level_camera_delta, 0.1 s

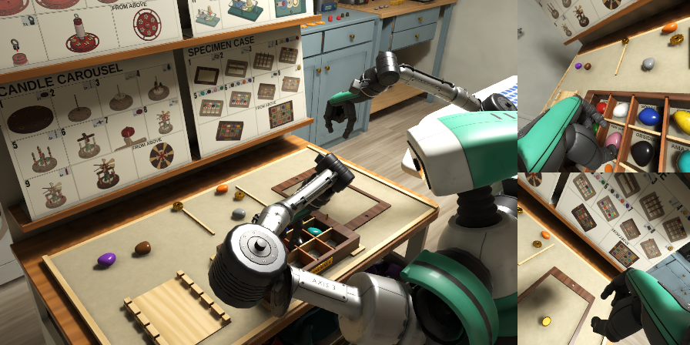R 220 525 1132, -2 100 0, -72 -2 69, 19, tips 15 23 124, 15 71 125, 6 43 74, -9 40 66, -21 39 59. L 53 653 812, 1 100 0, 100 -1 -7, 19, tips 15 -23 124, 16 -69 126, 7 -45 64, -10 -42 56, -22 -41 52. Base. Camera 709, 0 50 87, 100 -1 0

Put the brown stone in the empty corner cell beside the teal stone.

R500500500500500500501t500500500i500500500m500500500r500500500l500500500 L484471501501509500502t500501500i500497500m500500506r500502507l500502505 B500500500
